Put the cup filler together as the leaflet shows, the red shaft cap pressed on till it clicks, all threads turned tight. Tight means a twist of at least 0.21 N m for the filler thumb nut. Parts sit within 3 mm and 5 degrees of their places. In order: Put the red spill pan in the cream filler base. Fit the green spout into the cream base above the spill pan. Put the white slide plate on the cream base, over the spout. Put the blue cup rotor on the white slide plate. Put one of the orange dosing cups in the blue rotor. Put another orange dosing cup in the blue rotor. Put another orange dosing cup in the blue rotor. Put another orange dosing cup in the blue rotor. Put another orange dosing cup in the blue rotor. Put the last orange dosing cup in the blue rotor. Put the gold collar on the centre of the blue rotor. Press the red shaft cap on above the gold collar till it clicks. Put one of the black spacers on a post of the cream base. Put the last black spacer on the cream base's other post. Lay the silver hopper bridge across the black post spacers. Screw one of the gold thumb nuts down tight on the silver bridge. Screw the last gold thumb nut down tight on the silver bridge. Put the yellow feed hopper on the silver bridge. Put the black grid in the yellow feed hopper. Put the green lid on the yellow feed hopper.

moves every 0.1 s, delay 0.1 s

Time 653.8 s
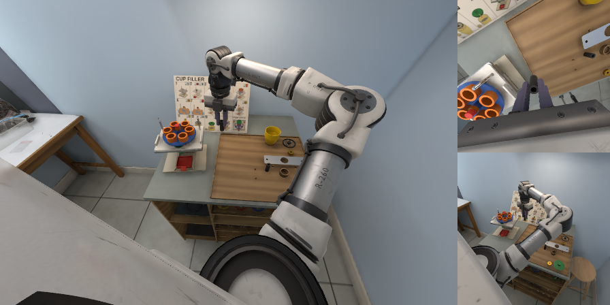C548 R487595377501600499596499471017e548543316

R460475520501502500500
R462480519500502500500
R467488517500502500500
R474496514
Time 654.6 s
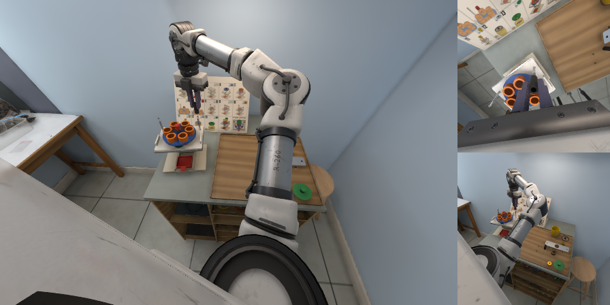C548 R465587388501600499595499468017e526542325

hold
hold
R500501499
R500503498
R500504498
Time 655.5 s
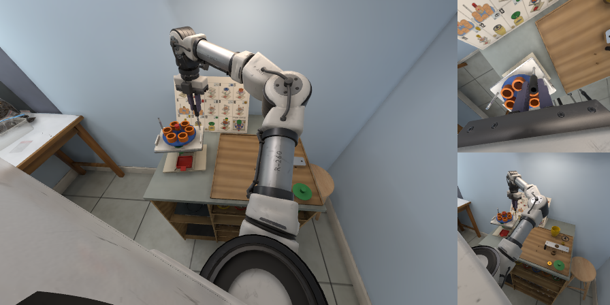C548 R465590388501600499595499468017e527543325

R500505500
R500506500
R500507500
R500504500
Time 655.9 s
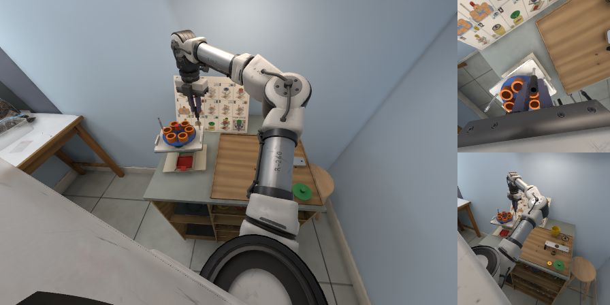C548 R465592388501600499595499468017e528544325

hold
hold
R500506500
R500513500
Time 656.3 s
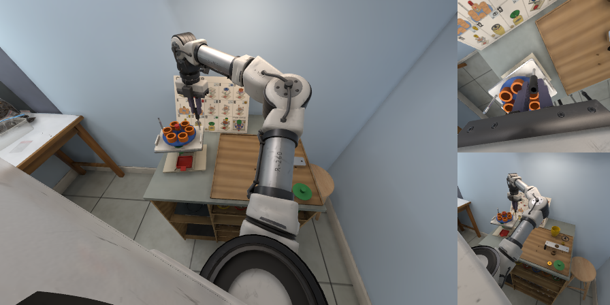C548 R465593388501600499595499468017e528545325

R501520500
R501523500
R500524500
R500522500
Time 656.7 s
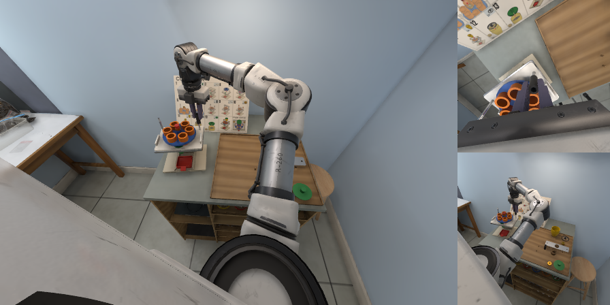C548 R465602388501600499595499468017e530549326

R500517500
R500511500
R500506500501501500500
R500503500
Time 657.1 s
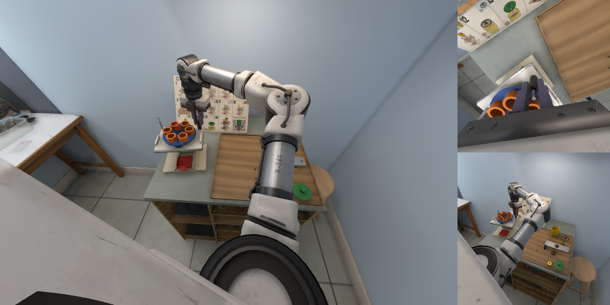C548 R465608388501600499595499468017e531551327

R501501500500500500500
hold
hold
R500500500500500500510
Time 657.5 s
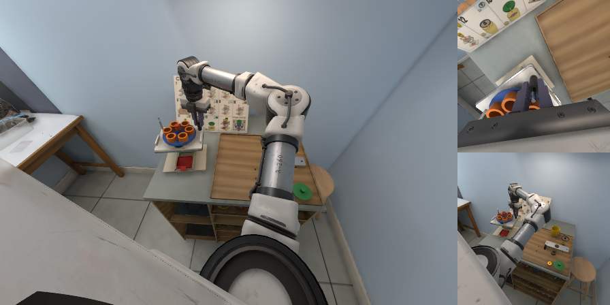C548 R465608388501600500594499467017e531551327

R500500500500500500509
hold
hold
R500498500
R500491500
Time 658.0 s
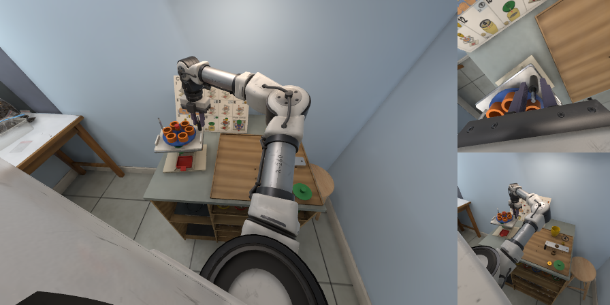C548 R465608388501600500594499467026e531551327

R500481500
R500471500
R504467498
R519475491500501499500
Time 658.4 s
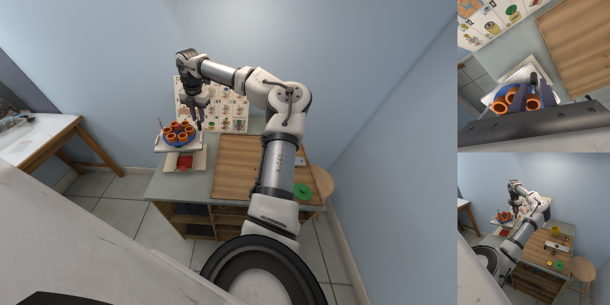C548 R466597387501600500594499467026e530546325

R536487485500502499500e534493484
R545500481500502500500
R547509480500502501500
R546514479499502500500
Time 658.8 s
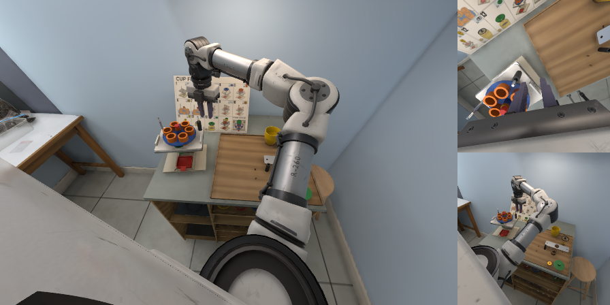C548 R483596380501600500593499465026e547544317

R546516479499502500506
R545518480500502500500
R545519480500502500500
R544520481500502500500
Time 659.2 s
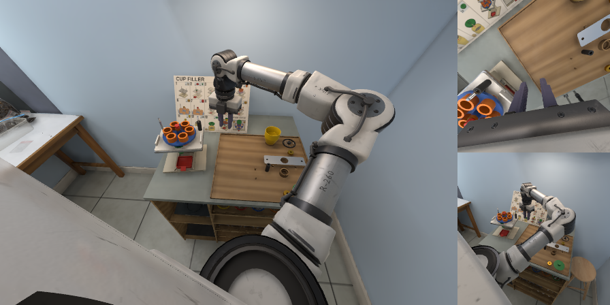C548 R503603371501600500592499462032e564546305

R544521481499502500500
R544523481499502500500
R544524481500502500500
R543525482500502500500
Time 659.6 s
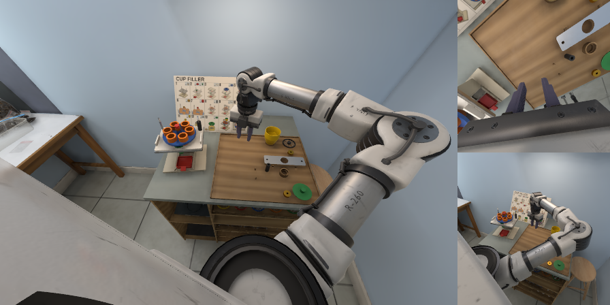C548 R519612364501600500591499459032e577551292

R541526482500502500500
R538526483500502500500
R536527485
R528526488500501499500
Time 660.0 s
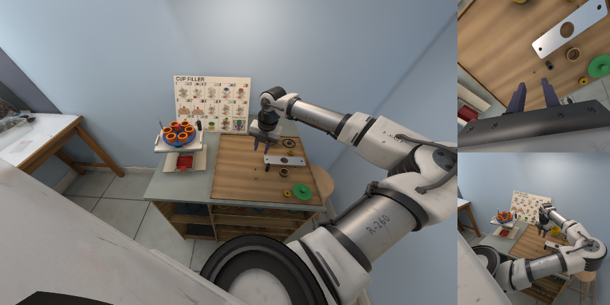C548 R536623356500600500590500457032e585556280

R520524491500502499500
R510521495
R504517499
R501509501
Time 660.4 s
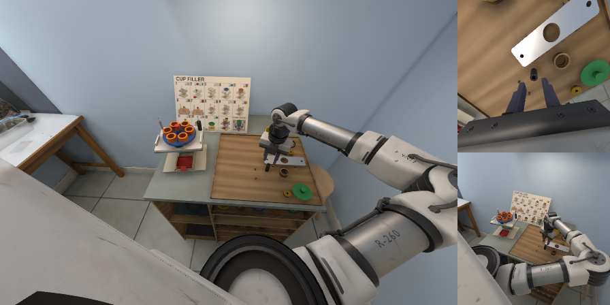C548 R544633353501600500589499455032e588560276

R500503500
hold
hold
hold
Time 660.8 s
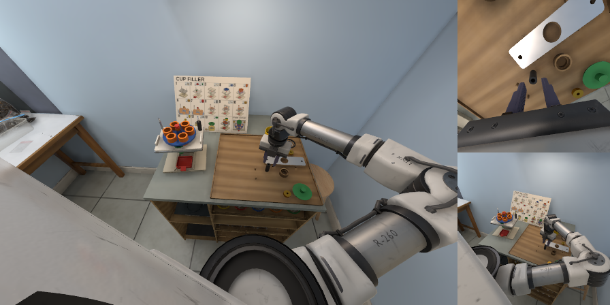C548 R544634353501600500589499455032e588560276

R500506501
R500513501
R500516501
R500516500500499500500
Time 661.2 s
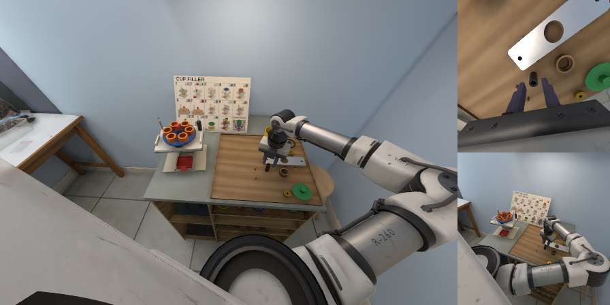C548 R544640353501600500590499455032e588562277

R500513500
R500509500
hold
hold
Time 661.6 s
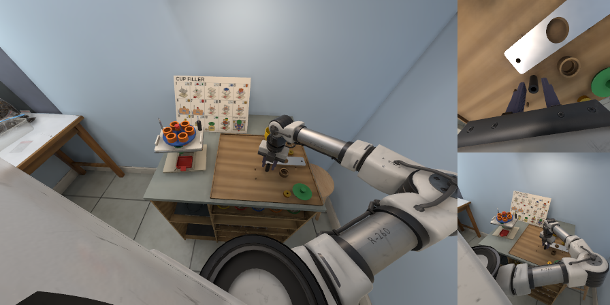C548 R544643353501600500590499456032e588565278

R500500500500500500477
hold
hold
hold
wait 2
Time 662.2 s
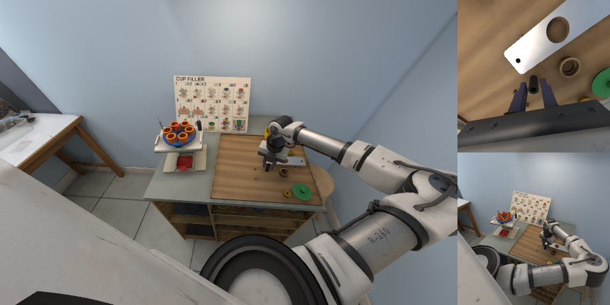C548 R544643353501600500590499456017e588565278

hold
hold
R500492500
R499484500
R494477501500501500500e498492501
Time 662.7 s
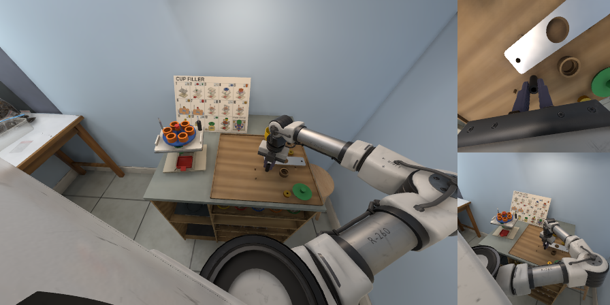C548 R544641353501600500590499456017e588563277

R486473504
R474471507
R464471509500501500500
R458472511
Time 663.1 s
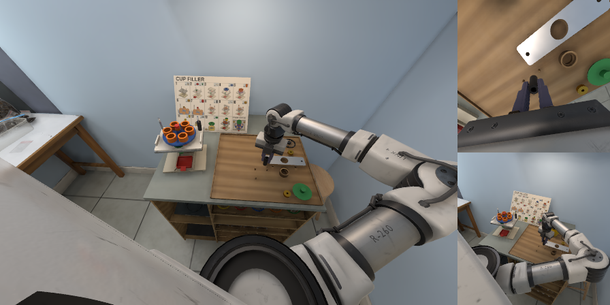C548 R535629355501600500589499455017e584557283

R455473512500501500500
R454474512499502500500
R453474512
R453475512500501501500
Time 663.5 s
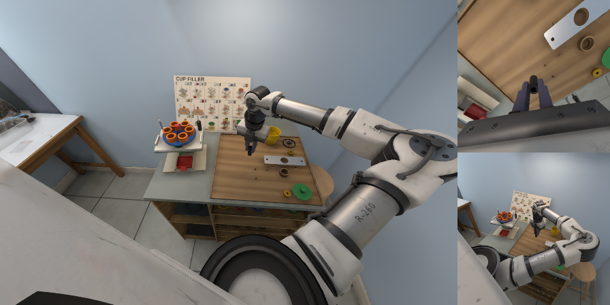C548 R516617361501600499588499453017e574551296

R453476512501501501500
R452476512500502500500e470493529
R452476512e469504532
R452478513500501500500e467505531
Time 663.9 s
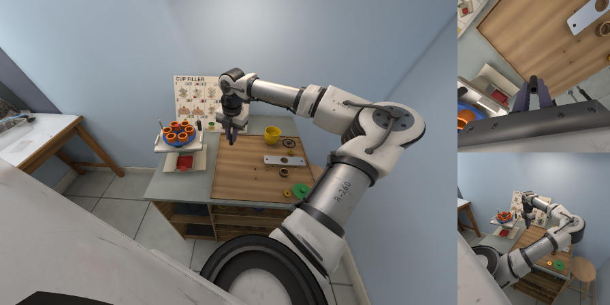C548 R493605367501600500587499451017e561549309

R452479513
R451478513501501500500
R451479512501502500500
R451480513
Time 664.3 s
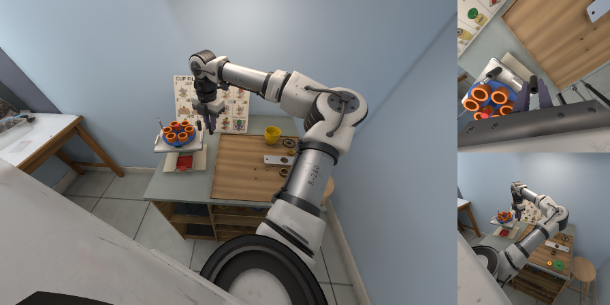C548 R475597371501600500586499450017e544545319

R451481513500501501500
R450482513500501501500
R451482513500502500500
R450483513
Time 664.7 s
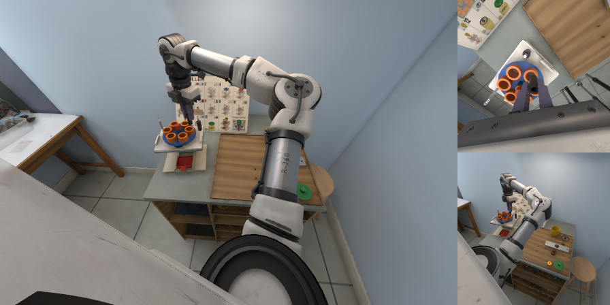C548 R454589377501600499585499448017e523543326

R450485513501501500500
R452489513501501500500
R456493512
R464501510501501500500
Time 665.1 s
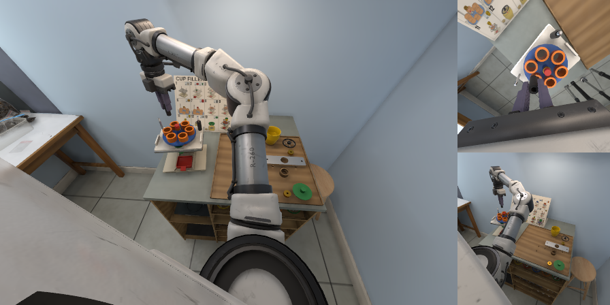C548 R433583382501600500584499446017e498543328

R473508507
R485511504500501501500
R495511502
R500507501
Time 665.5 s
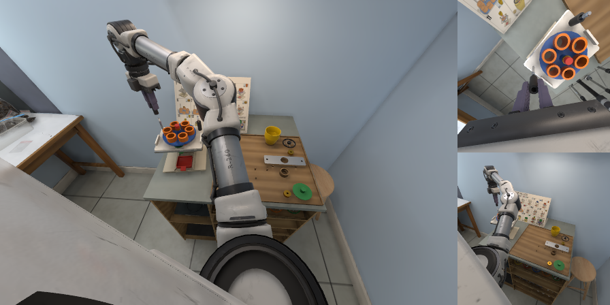C548 R423587385501600500584499445017e490547328

R501503500
hold
hold
R500500500
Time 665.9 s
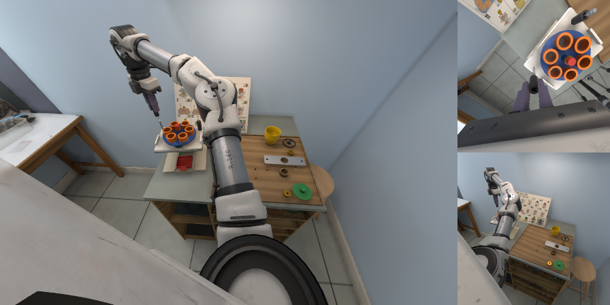C548 R423588385501600500584499445017e491547328

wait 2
R500502500500500499500
R500505500
R500505500
R500504500501500500500
R500503500
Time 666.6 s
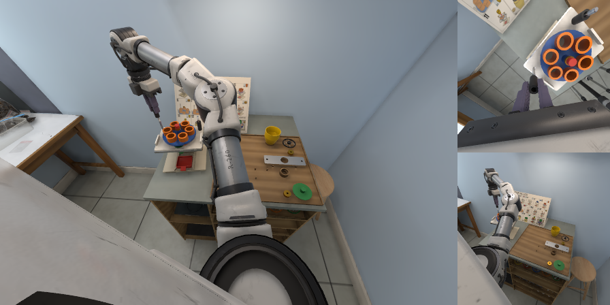C548 R423589385502600500584499445017e491547328

R500503500
R500504500
R501506500
R500507500
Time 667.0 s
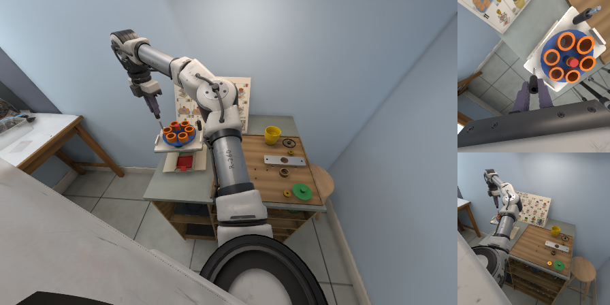C548 R423591385502600501584499445017e492548329

R500506500
hold
R500501500
hold
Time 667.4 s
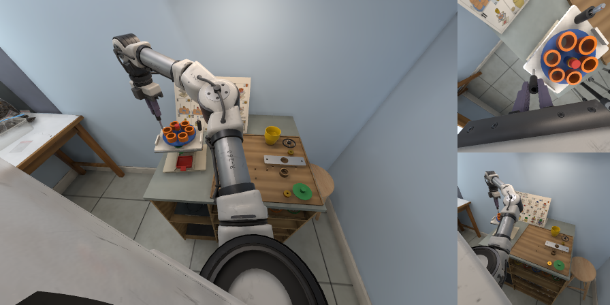C548 R424593385502600501584499445017e492549329

hold
R500506499
R500513500
R500520500
R501523500
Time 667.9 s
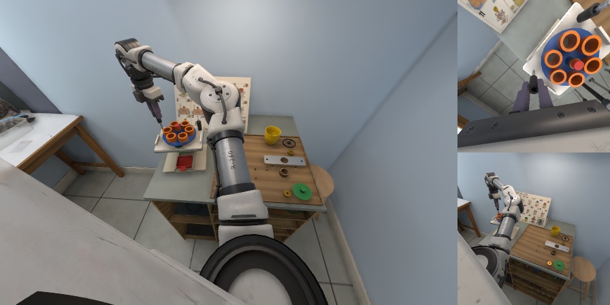C548 R423599385502600501584499445017e493551330

R501524500
R501522501
R500517500
R500511500
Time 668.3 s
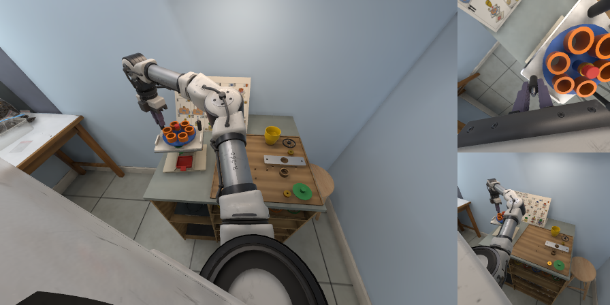C548 R424608385502600501584499445017e495555331

R500506500
R500503500
hold
R500501500
hold
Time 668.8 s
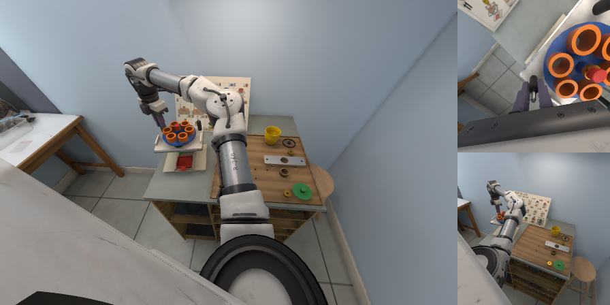C548 R424609385502600501584499445017e495555332

hold
R500501500500500500510
R500501500500500500509
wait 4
R500494500
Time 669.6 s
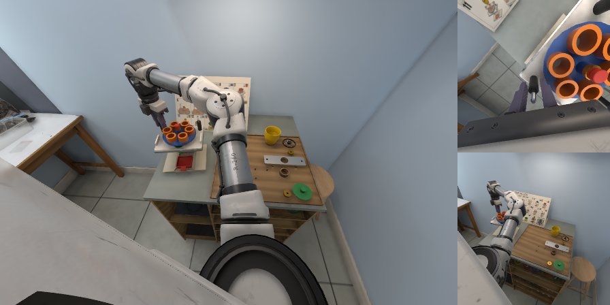C548 R424609385502600501584499445026e496555332

R500486500
R500476500
R500468500500501500500
R508464499500503500500
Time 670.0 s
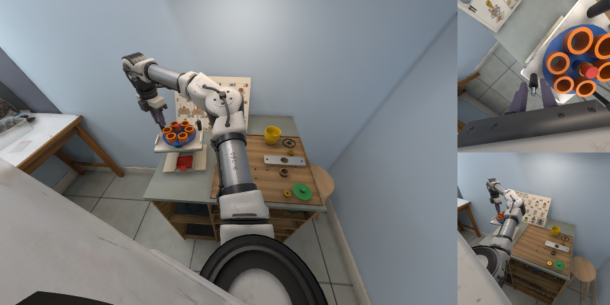C548 R424600385501600501583499445026e494551330

R523465496500507500500
R538473495500510500500
R548485494499510500500
R551496493499510500500
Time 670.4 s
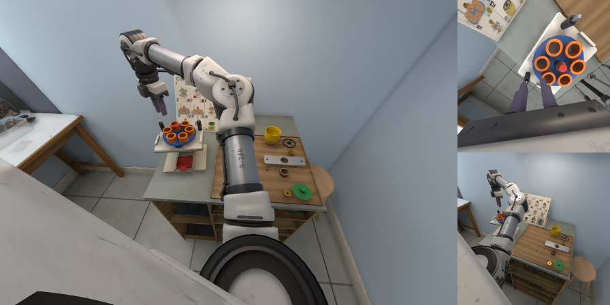C548 R438588383501600501576500435026e508544328

R552502492500511500500
R552505492500511500540
R553507493499510500500e548500488
R552510493499510499500e546503486
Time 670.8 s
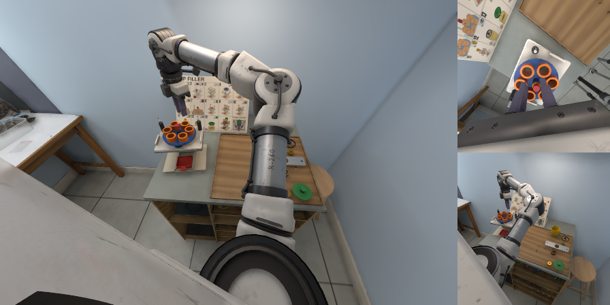C548 R457589380501600501566500425026e530542324

R551512493499510500500
R551513492500510500500
R551514492500510500500e542515484
R551514493499511500500e540519484
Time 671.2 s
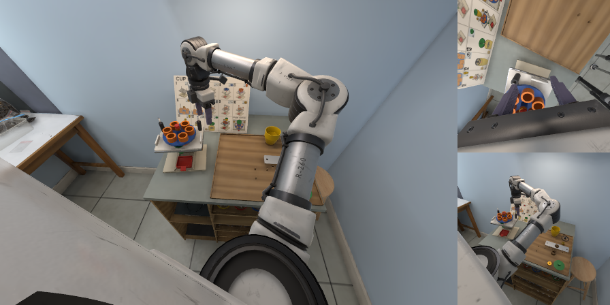C548 R480595377501600501554500416066e549545316

R551516494499511500500e537513480
R550517493500510500500e534507477
R549518492500510499500e532508476
R549518493500510500500
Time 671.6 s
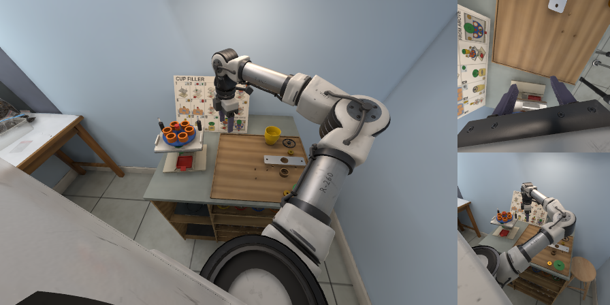C548 R504602373501600500539500408066e564550307

R549520494500510500500
R549520494500511500500
R548521493499511500500
R547523493499510500500
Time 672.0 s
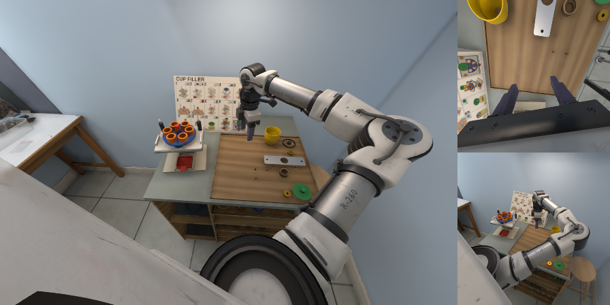C548 R522610371501600500526500403066e575554296

R547524494500510500500
R546525494500510500500
R545527494500511499500
R543529495500510499500
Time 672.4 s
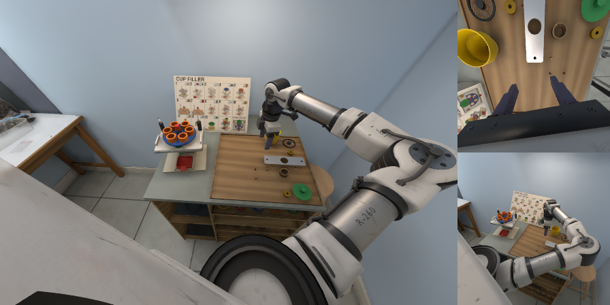C548 R544622367501600499509499400066e583559287

R539530495500510500500
R532530496500509500500
R522529497500507500500
R512525499501505500500
